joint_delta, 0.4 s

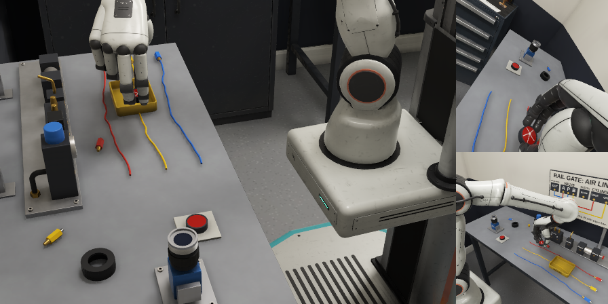R joints 33 10 103 8 96 -145, 498 -133 110, 1 1 -100, 31 95 1, 28, tips 21 42 176, 34 92 178, 9 92 177, -14 60 82, -31 58 74. Torso joints 361. Camera 677 1017 786, -25 -77 -59, -95 30 0

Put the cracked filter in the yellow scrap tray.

R581603399430569390485t503526492i498486496m500488495r500501499l500501498
